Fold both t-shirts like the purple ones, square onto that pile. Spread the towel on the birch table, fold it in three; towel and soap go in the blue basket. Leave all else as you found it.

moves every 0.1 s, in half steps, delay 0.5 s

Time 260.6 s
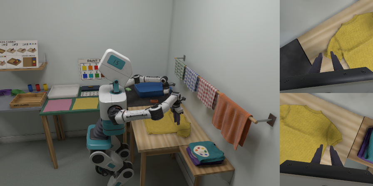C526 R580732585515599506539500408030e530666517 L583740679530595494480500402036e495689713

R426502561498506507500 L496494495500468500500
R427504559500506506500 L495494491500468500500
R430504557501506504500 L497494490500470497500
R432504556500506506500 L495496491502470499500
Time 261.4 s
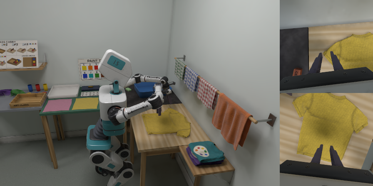C526 R545730613508600502529500404030e529657537 L582736677531595510528501404036e498685709

R447512545498504504500 L495498491502476499500
R450512543498504504500 L495498491502478499500
R454512539501504504500 L495500491500480500500
R460512534503504503500 L495500491499482498500
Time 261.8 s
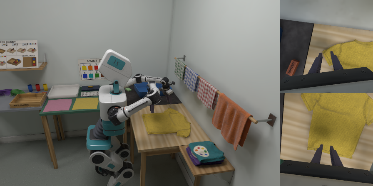C526 R530731625505600501524500403030e527655550 L581735675529594517549500413036e500684705

R466510529501504502500 L496500493499484498500
R479506518
hold
hold
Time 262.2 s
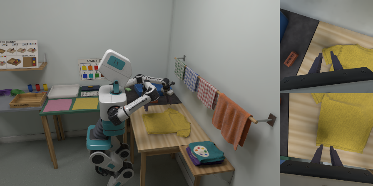C526 R518734636502600499520499402030e525656562 L580735673526594522564501423036e503683702

hold
R503516503 L499516498
R507532505 L499532498500502500500e501506502
R510544505e505516512 L500544497
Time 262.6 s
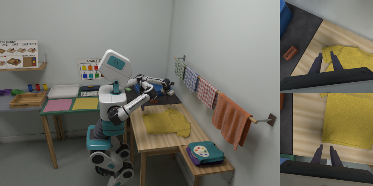C526 R511736642500600500517500402030e523657568 L579735671524594524572500431036e504683700

R510550505e505518512 L502548496500504500500
R508552506e506524513 L499554496
R509552508e506526513 L500552497500504500500
R508544506 L500546497
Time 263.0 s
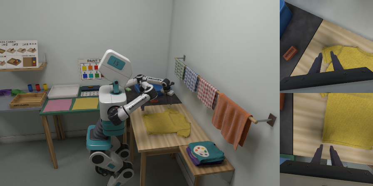C526 R511737642500600500518500402030e523657569 L579736671524594524572500431036e504684700

R507536505 L500536497500502500500
R504528502 L500526497
R503518500 L499518498
R500508500
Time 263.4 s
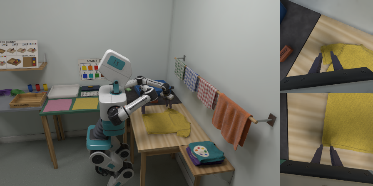C526 R513748643500600500518500402030e524662571 L579747670524594524570500429036e504687701

R500506500 L501504502
hold
hold
R500506500500500500495 L500504500500500500494
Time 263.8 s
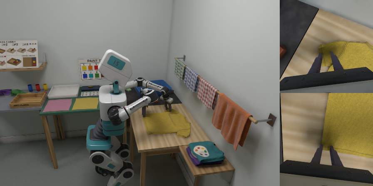C526 R514756644500600500518500402030e525666573 L579755670525594524569500428036e504691701

hold
hold
hold
hold
hold
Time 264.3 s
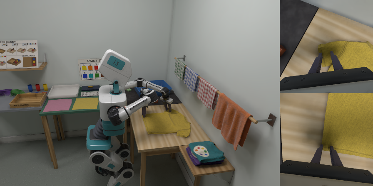C526 R514757644500600500518500402030e525667573 L579756670525594524569500428036e504692701

R500506500500500500496 L500504500500500500496
R502506499 L502504499
R502506496501500502496 L504504499500500500496
L505504496
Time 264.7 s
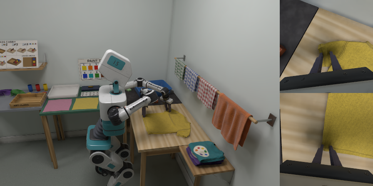C526 R514757644500600500518500402026e525667573 L579756669525594524569500428030e504692701

R502506496500500500496 L505504496498500501495
R502506493 L505504496
R502506493500500500497 L505502496500500500495
R502506493 L505502496
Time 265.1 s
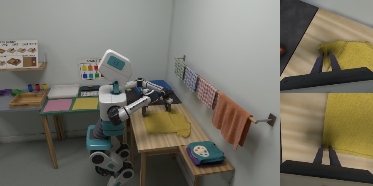C526 R514757644500600500518500402018e525667574 L579756669525594524569500428023e504692701

R500506494498500501497 L505504496500500500497
R502506493 L505504496
R500506494500498500497 L505502496500500500497
R502506493 L505504496
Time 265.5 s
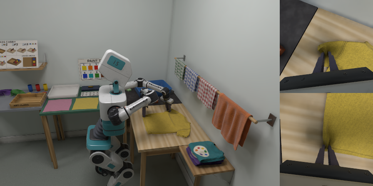C526 R515757643500600500517500402011e526666572 L580756669525594524569500428013e505692700

R502506493 L505504496
R502506493 L506504495
R501506492 L506504495
hold
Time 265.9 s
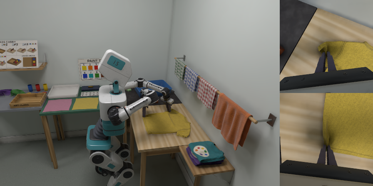C526 R515757642500600500517500402004e526666572 L580756668525594524569500428004e505692699

hold
hold
R500500494500500500500 L503492495500506500500
R502496493503500500500 L503480492501512502500
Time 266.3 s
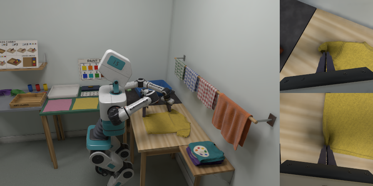C526 R515756642500600501518501402004e526666571 L581756667525594524569500428004e506692698

R500492494506500500500 L504472489501514502500
R500490494507500502500 L503472485501516502500
R500490494507500502500 L503474482501518502500
R502490493507500502500 L504474480503518503500
R503490492507500502500 L506472476504518502500
